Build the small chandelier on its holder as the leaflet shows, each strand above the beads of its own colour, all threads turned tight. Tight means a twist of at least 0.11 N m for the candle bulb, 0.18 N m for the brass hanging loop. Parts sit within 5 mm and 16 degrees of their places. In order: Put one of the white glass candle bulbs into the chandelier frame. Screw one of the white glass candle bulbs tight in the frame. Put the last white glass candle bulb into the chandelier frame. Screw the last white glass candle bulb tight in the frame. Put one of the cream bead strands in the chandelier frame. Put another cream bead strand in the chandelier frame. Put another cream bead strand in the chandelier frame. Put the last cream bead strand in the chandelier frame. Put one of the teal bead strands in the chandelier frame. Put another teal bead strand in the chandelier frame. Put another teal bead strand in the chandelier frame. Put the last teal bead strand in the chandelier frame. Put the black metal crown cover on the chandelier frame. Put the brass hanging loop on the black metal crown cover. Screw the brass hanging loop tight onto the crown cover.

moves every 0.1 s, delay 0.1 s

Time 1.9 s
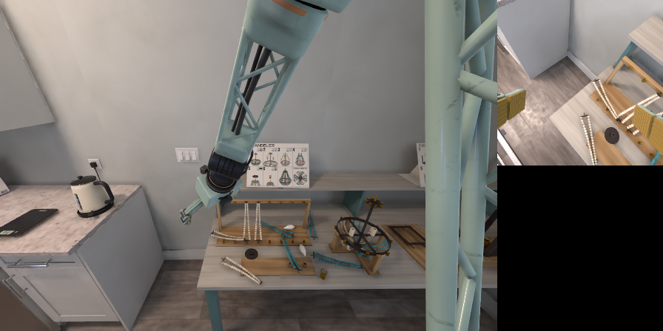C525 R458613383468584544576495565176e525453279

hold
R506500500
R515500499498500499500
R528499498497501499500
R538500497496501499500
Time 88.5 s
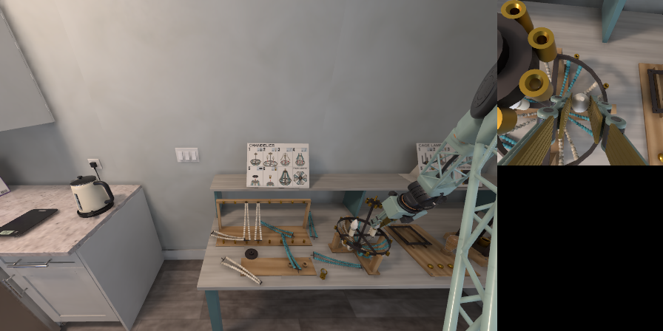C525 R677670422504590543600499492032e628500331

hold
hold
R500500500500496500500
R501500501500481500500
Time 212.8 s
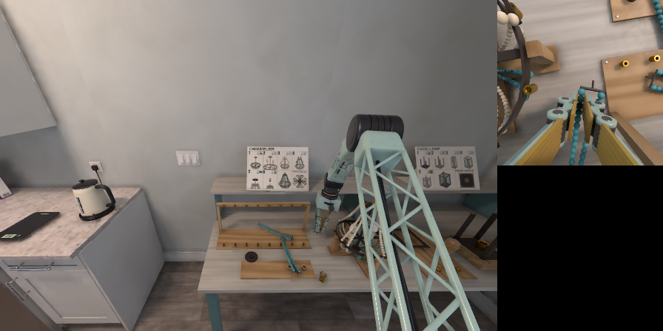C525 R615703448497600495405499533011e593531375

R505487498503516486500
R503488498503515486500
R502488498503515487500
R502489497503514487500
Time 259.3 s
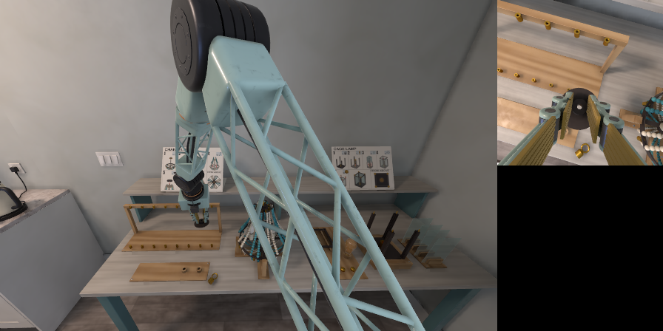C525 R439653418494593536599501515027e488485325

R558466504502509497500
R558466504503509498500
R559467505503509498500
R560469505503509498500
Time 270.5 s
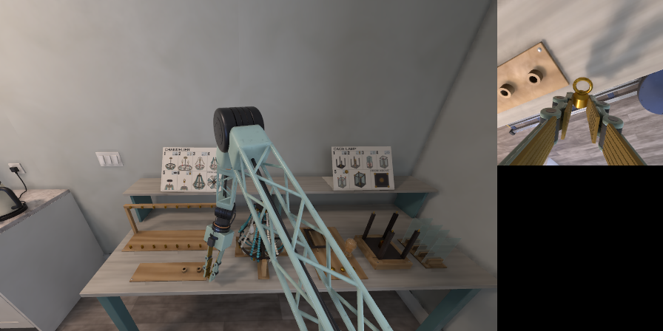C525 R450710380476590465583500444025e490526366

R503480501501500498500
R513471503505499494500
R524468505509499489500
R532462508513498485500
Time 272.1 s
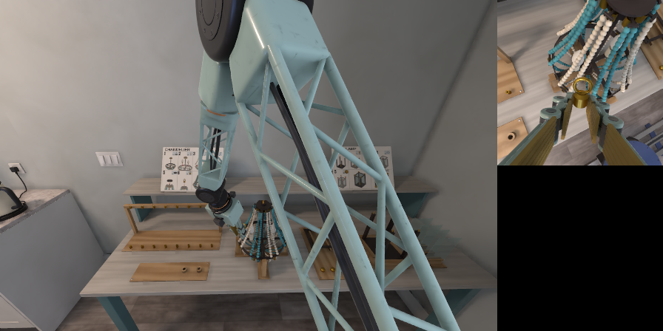C525 R488654395527591531584493447025e498477319

R529458518520497488500
R532457523522498487500
R534457527524498487500
R535460533525498487500
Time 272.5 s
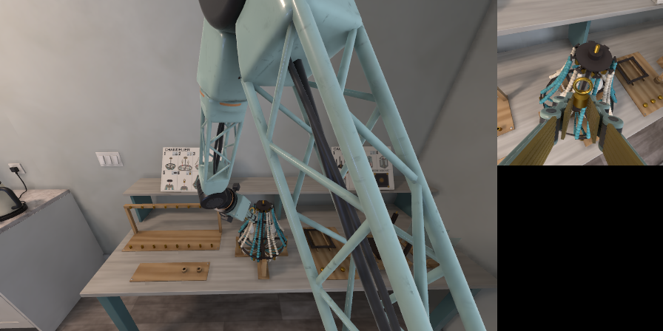C525 R501637403537575554586495448025e501470310

R533463534525498488500
R527471532523498490500
R519480527520498492500
R509496517514498495500
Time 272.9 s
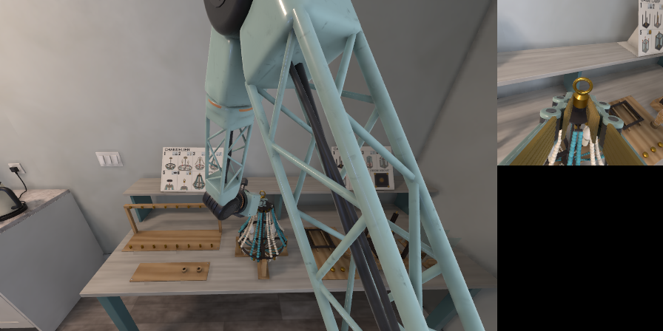C525 R514623416543551575587499450025e502471312

R503511507
R500512501
R500506501
hold
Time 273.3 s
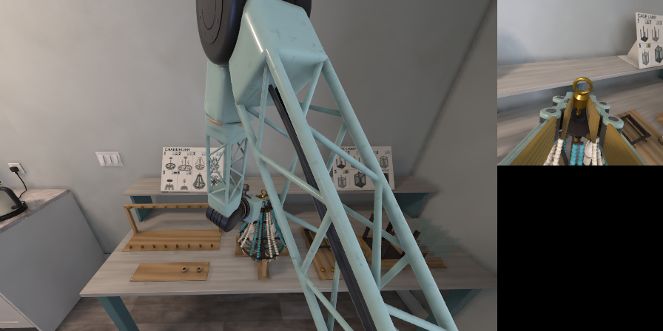C525 R515626419544542580588500452025e498478320

hold
R500500500
R500501500
R500503500
R500505500
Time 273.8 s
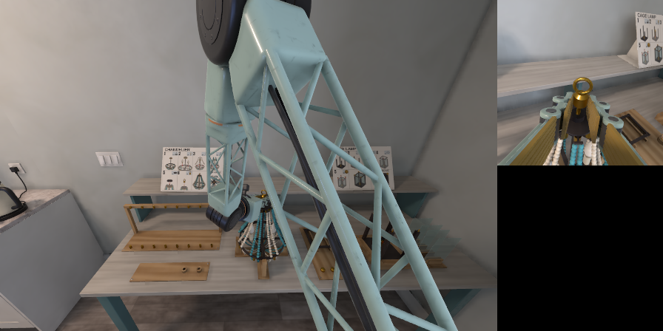C525 R515626419544542579587500452025e498478321

R500505500501500499500
R500505500
R500505500
R500505500
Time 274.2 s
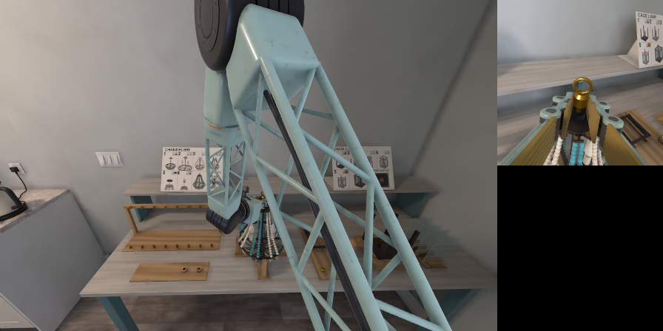C525 R515628419544542580588500452025e497480323

R500505500
R500505500
R500505500
R500505500
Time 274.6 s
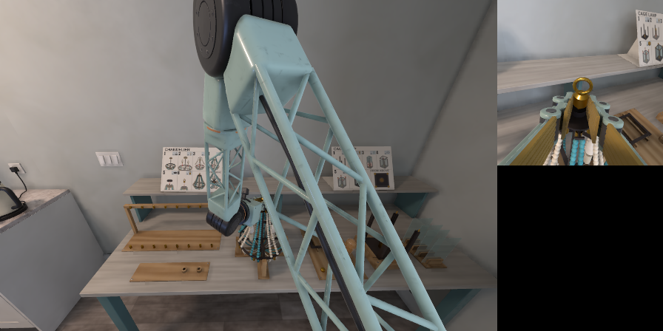C525 R515630419544541580587500451025e495481324

R500505500
hold
hold
hold
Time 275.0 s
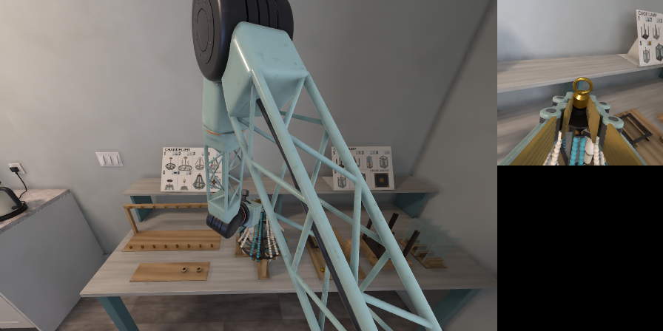C525 R515631419544541580588500452025e494483326

R500500500
hold
hold
hold
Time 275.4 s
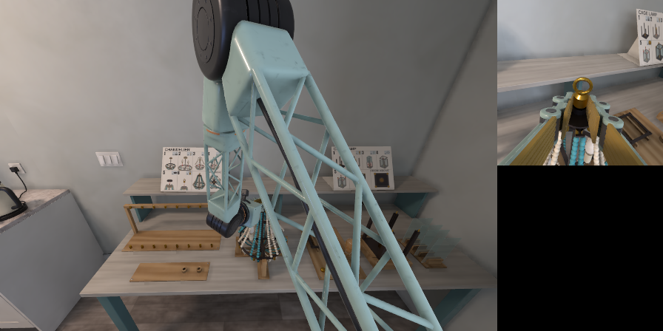C525 R515631419544541580587500452025e495482325

hold
hold
R500500500500500500520
hold
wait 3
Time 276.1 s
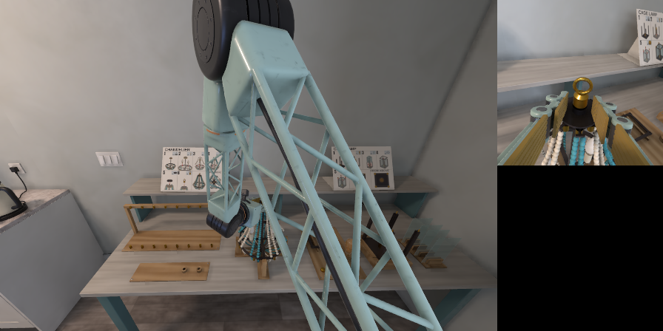C525 R515631419544541580587500452045e495482325

hold
R500500501497502501500
R500499501493506504500
R500497501490510506500
R499496501488512508500
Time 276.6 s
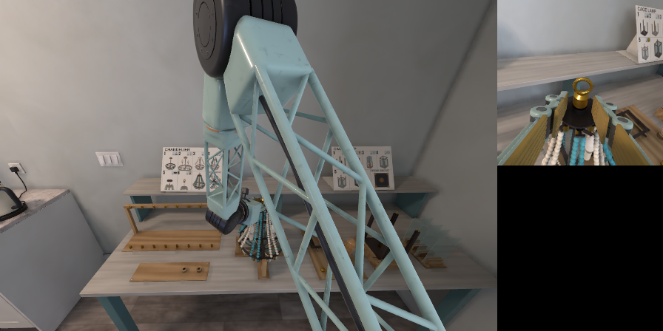C525 R515631419546545576586500448045e496481324

R499497502487513510500
R499497503486513511500
R499496503487513512500
R499497503487513513500
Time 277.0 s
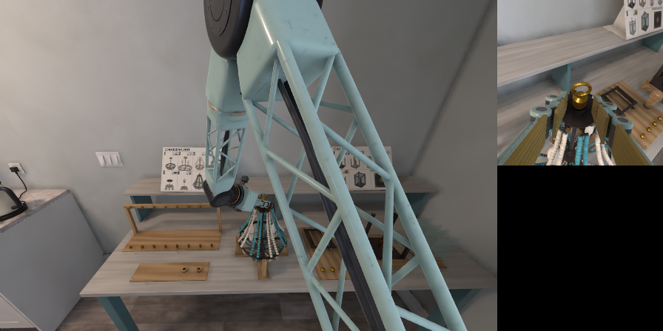C525 R515630420552563558575500434045e502475319

R501497503488513513500
R501497504489514514500
R502497503489515515500
R503498503489515516500
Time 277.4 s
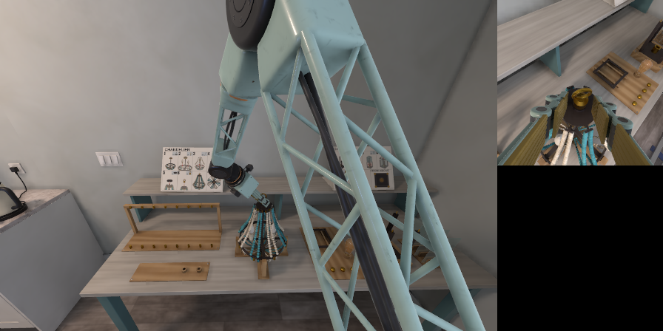C525 R515629421548579537561500421045e509473320

R504499503489516518500
R504499503490517520500
R505498503491518522500
R506499502492519523500
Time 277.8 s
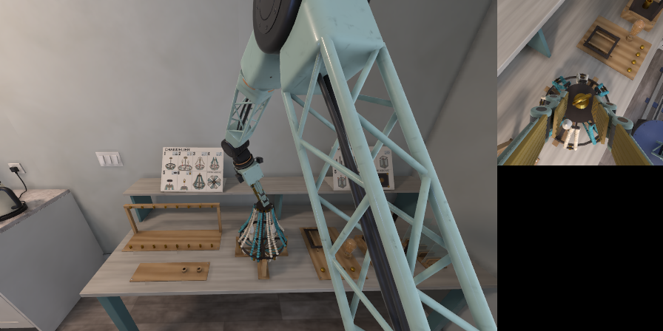C525 R515628423533593515541500409045e518474324

R506499502493518522500
R506500501495516520500
R504500500497512515500
hold
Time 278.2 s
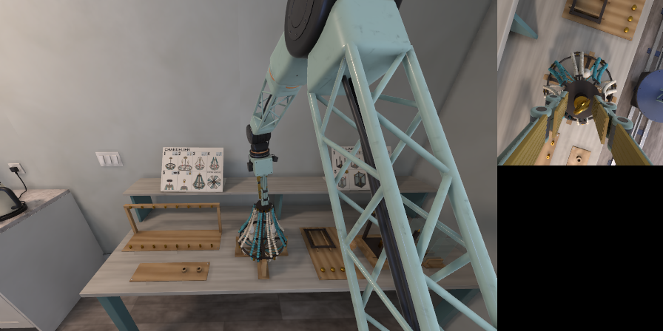C525 R517627424507600501517500401045e531474328

R501501499499502503500
hold
hold
R501501498
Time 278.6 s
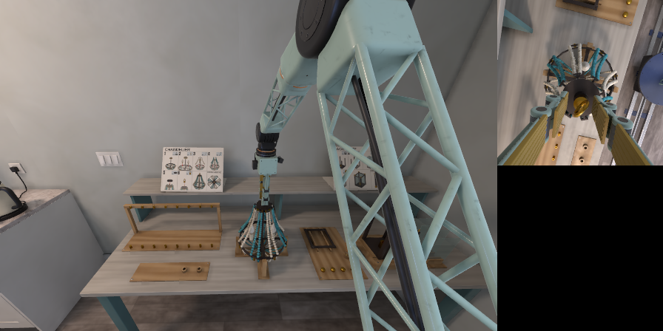C525 R518627424499600500511500401045e534474329

R501501497500500500476
hold
hold
hold
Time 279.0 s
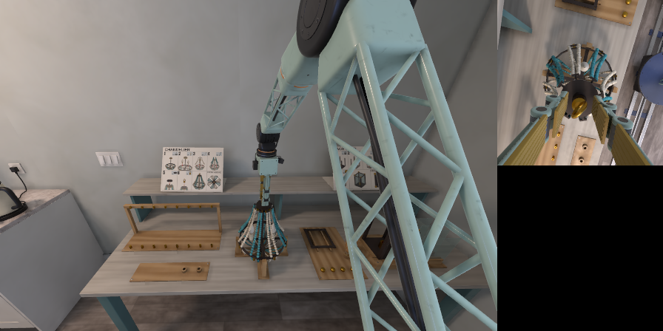C525 R518627423499600500511500401045e534474328

hold
hold
R500500499500502500500
R500500499500517500494
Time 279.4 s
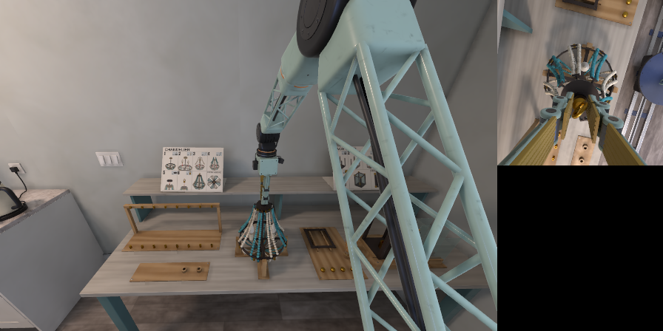C525 R518627423499600500511500401025e534474328

R500500499500533500500
R500500499499542500500
R500500499499543500500
R500500499500543500500
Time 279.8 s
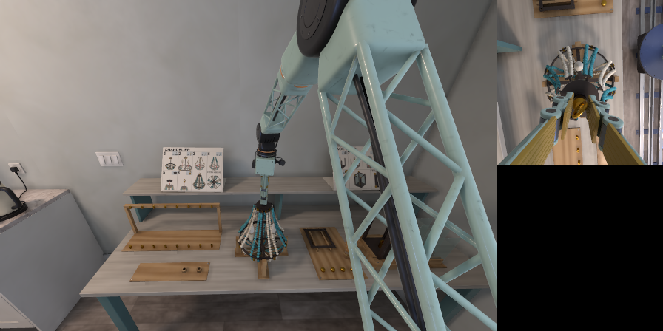C525 R518627423499600500473500404025e534474328

R500500499500543500500
R500500499499543500500
R500500500499543500500
R501500500500543500500
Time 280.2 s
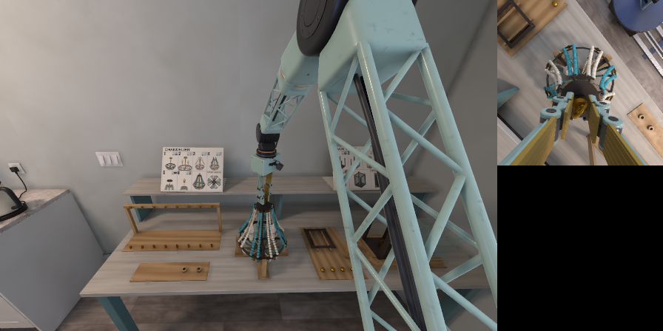C525 R518627423500600500422500438025e534473328

R501500500500543501500
R501500500500543500500
R501500500500543500500
R501500500500543500500
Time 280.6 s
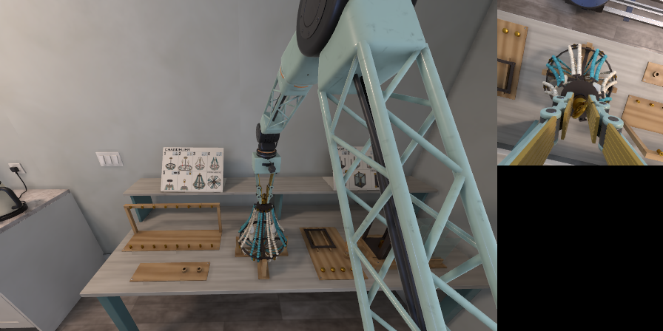C525 R518627423500600500400500495025e534473328

R501500500500543500500
R501500500500543500500
R501500500500543500500
R502500500500543500500
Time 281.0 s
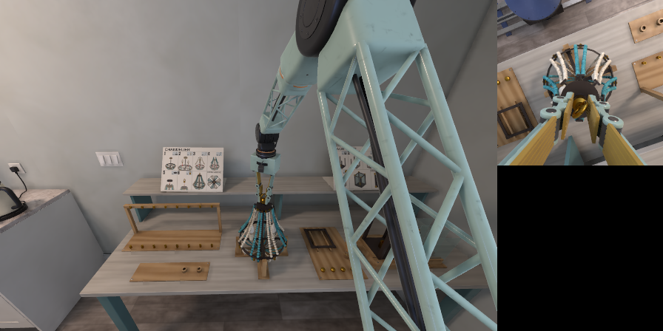C525 R518627423500600500416500554025e534473328

R502500500500543500500
R502500500500543500500
R502500499500543500500
R502500499500543500500
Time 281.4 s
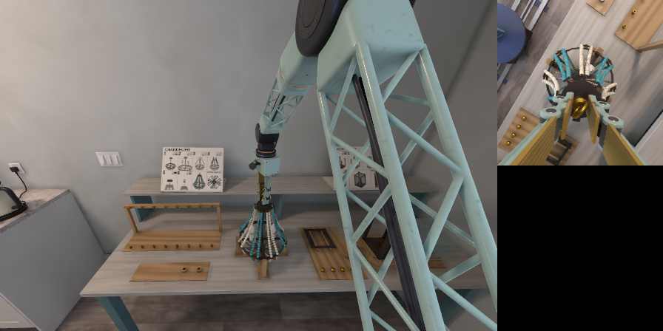C525 R518627423500600500463500593025e534474328

R502500499500543500500
R501501499500543500500
R501500499500543500500
R501500499499543500500
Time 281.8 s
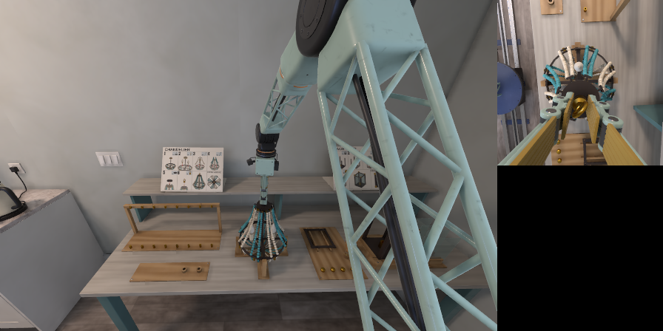C525 R518627423500600501524499597025e534473328

R501500499499543500500
R501500499499543500500
R501500498500543500500
R501500498500535500521
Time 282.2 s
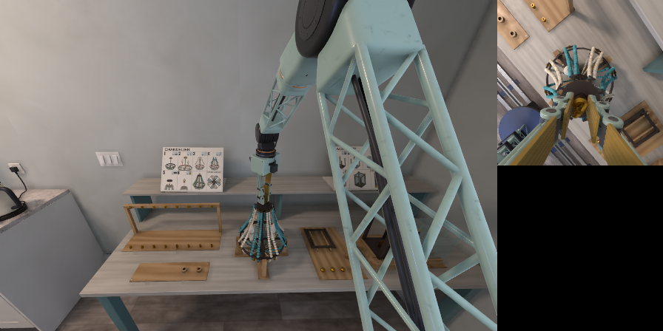C525 R518627423500600500576500565025e534474329

R501500498500519500500
hold
hold
hold
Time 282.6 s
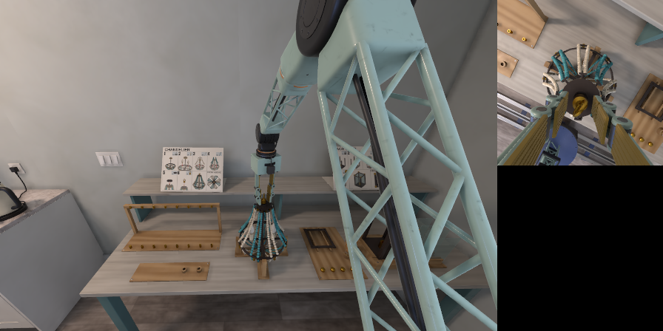C525 R518627423500600500593500537046e534473328

hold
R500500500500492500500
R500500500500476500500
R500500500500463500500
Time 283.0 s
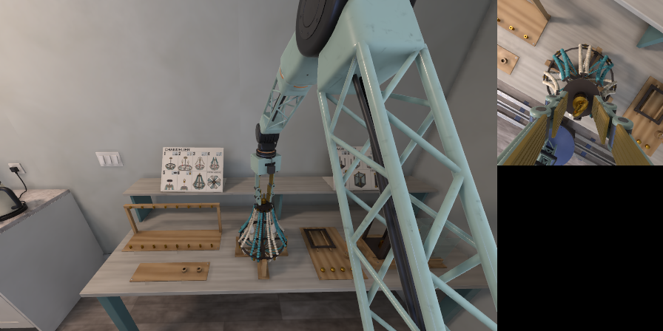C525 R518627423500600500590500544046e534474328

R500500500500457500500
R500500500500457500500
R500500500500457500500
R500500500500457499500
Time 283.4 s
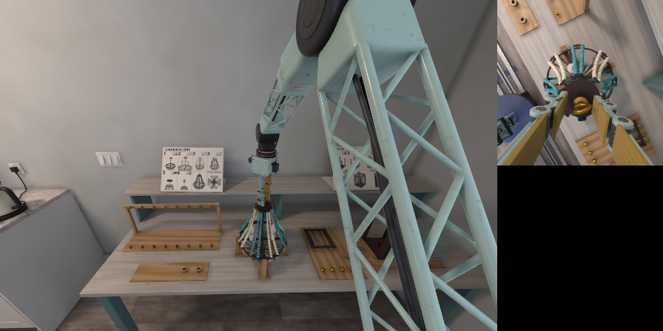C525 R518627423500600500548500587046e534473328

R500500500500457499500
R500500500500458500500
R500500500500458500500
R500500500500457500500
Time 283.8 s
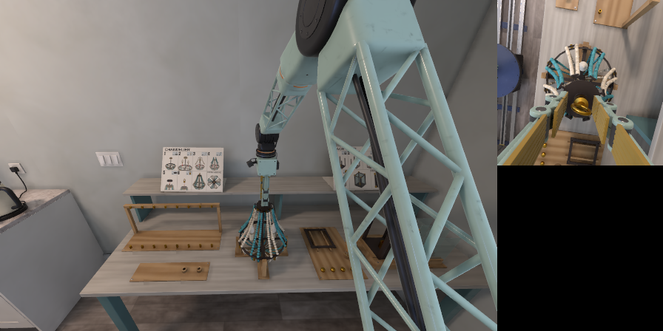C525 R518627423500600501489500599046e534473328

R500500500500457500500
R501501500500457500500
R500500500500457500500
R499500500500458500500
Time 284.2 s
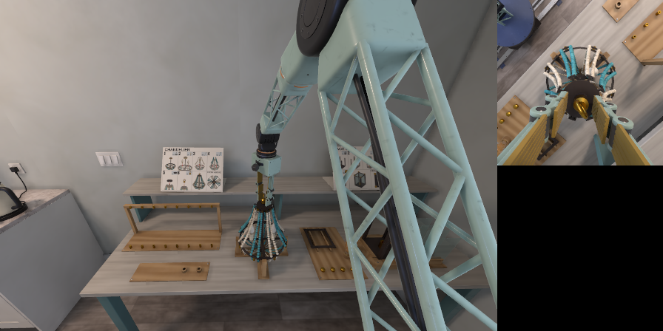C525 R518628423500600501433499574046e534473328

R500500501500458500500
R500500500500457500500
R500500500500457500500
R500500500500457500500
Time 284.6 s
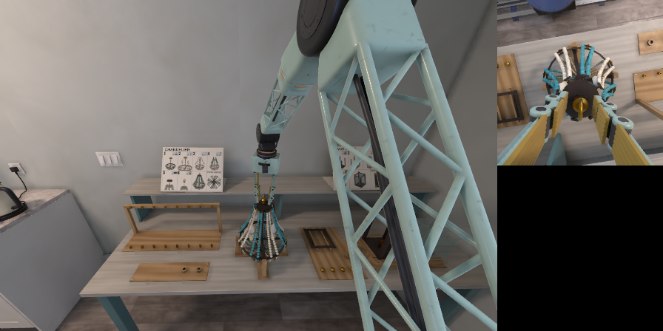C525 R518627423499600500402499521046e534473328

R500500500500457499500
R500500500500457499500
R500500499500458500500
R501500500500458500500
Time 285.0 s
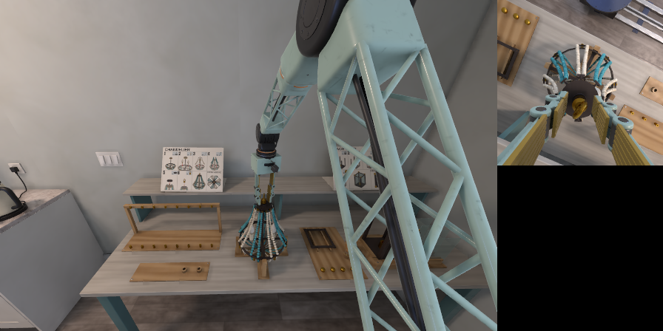C525 R518627423500600500408500460046e534474328

R500500500500457500500
R499500500500457500500
R500500500500457500500
R501500500500457500500
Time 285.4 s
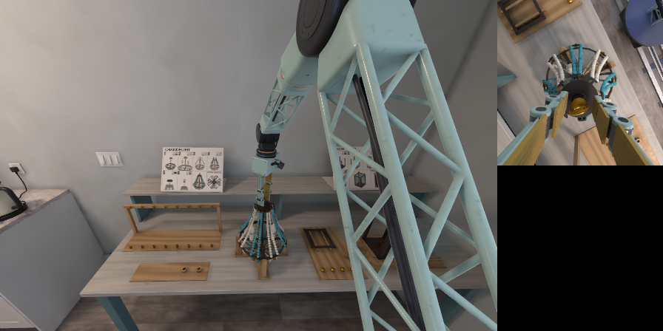C525 R518627423500600500448500414046e534474328

R500500500500457500500
R500500500500458500500
R500500500500458500500
R500499500500458500500
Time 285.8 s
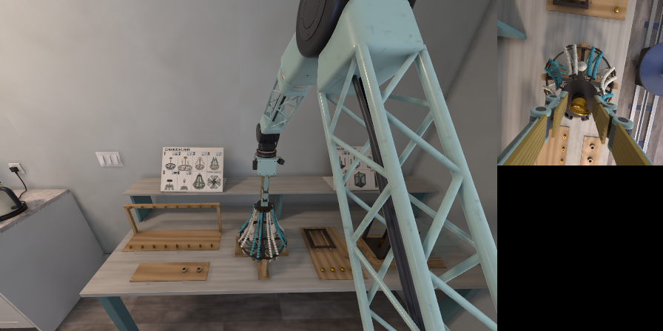C525 R518627423500600499508500400046e534474329

R500500501500457500500
R500501501500457500500
R500500500500457500500
R500500500500458500500
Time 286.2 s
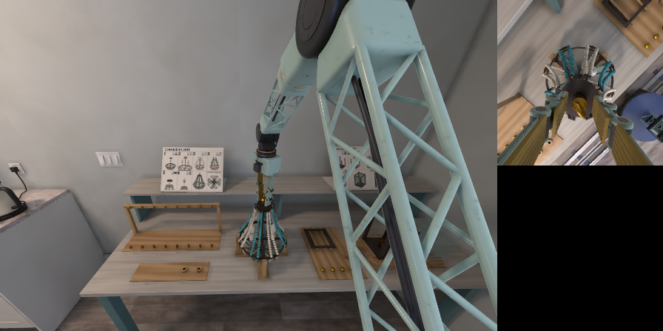C525 R518627423500600499564499424046e534474329

R500500500500457500500
R500500500500457500500
R500500500500458500500
R500500500500468500500
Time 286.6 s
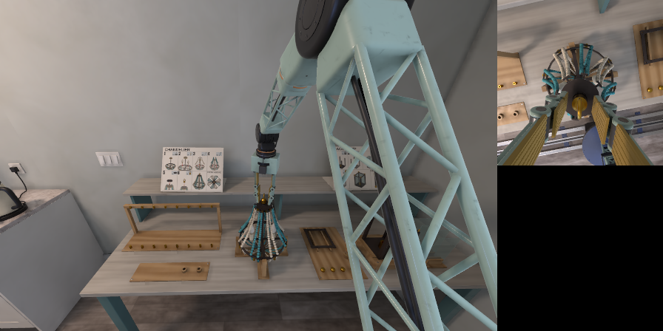C525 R518627423500600499597499475046e534474329

R500500500500485500500
hold
hold
R500500500500500500475
hold
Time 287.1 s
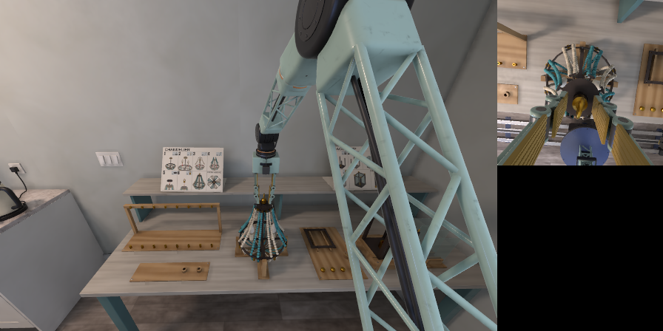C525 R518627423501600499600499496046e534474329

hold
hold
hold
hold
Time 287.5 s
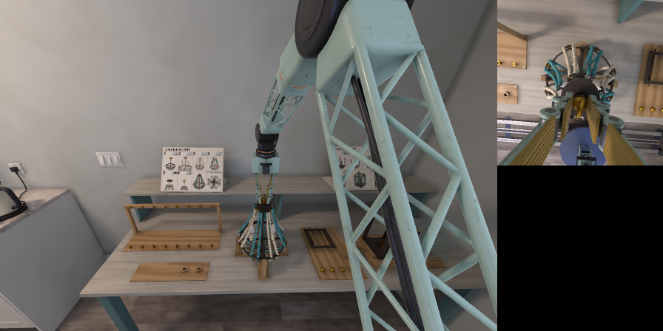C525 R518627423501600499600499496025e534474329

hold
R500500500500511500495
R500500500500528500500
R500500500500540500500
R501500500500543500500
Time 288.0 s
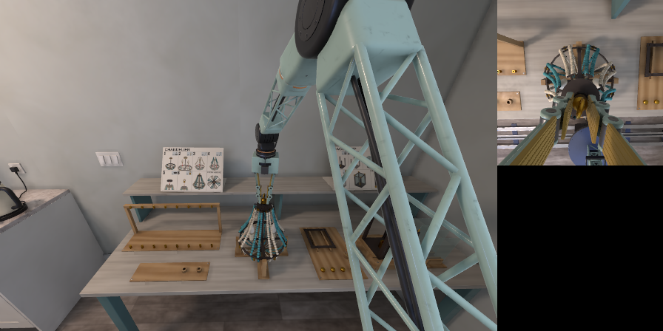C525 R518627423500600499598499479025e534474329

R501500500500543500500
R501500500500543500500
R501500500500542500500
R501500499500542500500
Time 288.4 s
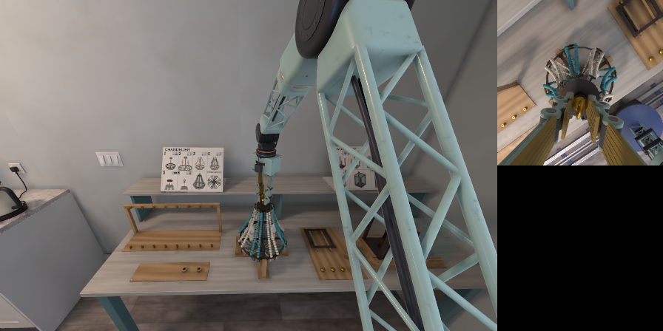C525 R518627423500600499567500426025e534474329

R501500499500543500500
R501500499500543499500
R501500499500543499500
R501500499500543500500
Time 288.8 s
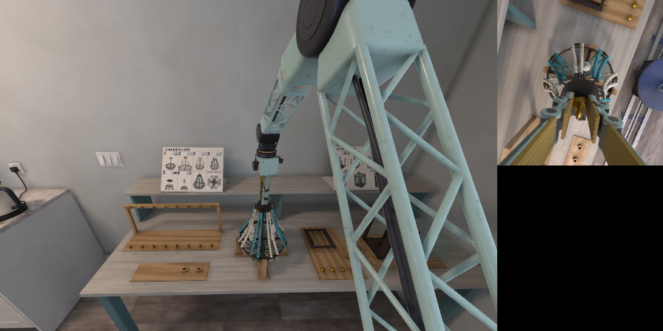C525 R518627423499600500511500401025e534474329

R501500499500543500500
R501500499499543500500
R501500499499543500500
R501500499500542500500
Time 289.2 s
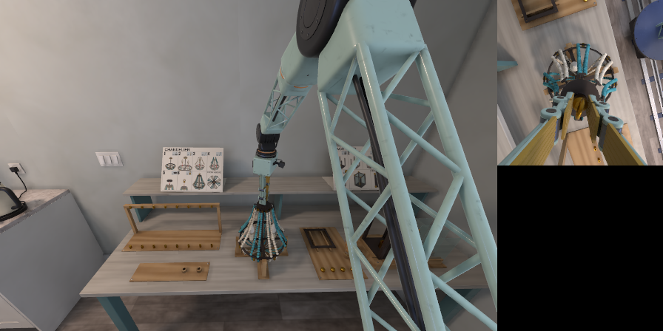C525 R518628423499600500451500413025e534474329

R501500499500542500500
R500500499499543500500
R500500499499543500500
R500500499500543500500
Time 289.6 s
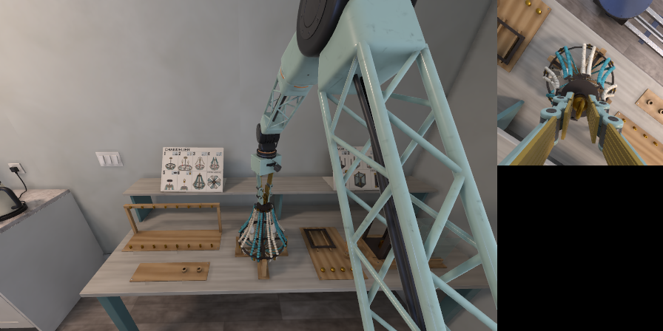C525 R518628423500600501410500457025e534474328

R501500499500543500500
R500500499499543500500
R500500499499542501500
R500500499500542500500
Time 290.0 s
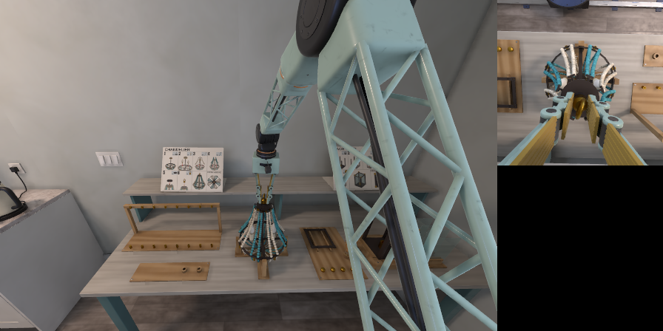C525 R518628423500600501402500518025e534474328

R500500499500543500500
R500500499500543500500
R500500499500543501500
R500500499500543501500
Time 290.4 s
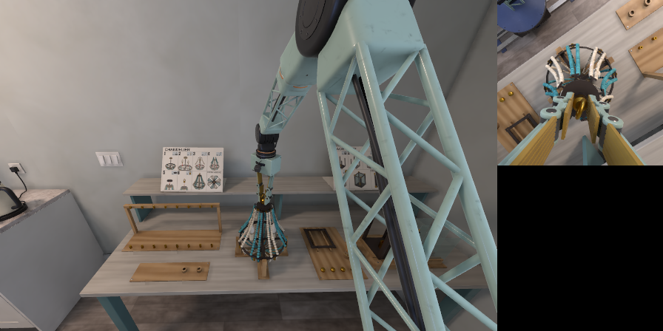C525 R518628423501600501430500571025e534474328

R500500499500543501500
R500500499500543500500
R500500499500543500500
R500500499500542500500
